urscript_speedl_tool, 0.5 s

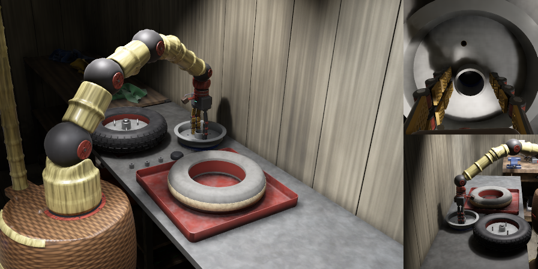R 14 802 1759, 0 100 0, 53 0 -85, 62. Base. Camera 849, 1 42 91, 100 -3 0

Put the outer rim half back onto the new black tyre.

speedl(in_tool([-0.001, -0.001, 0.000, 0.01, 0.00, 0.00]), a=5)
rq_move(212)
set_base([0.000, 0.000, 0.000])
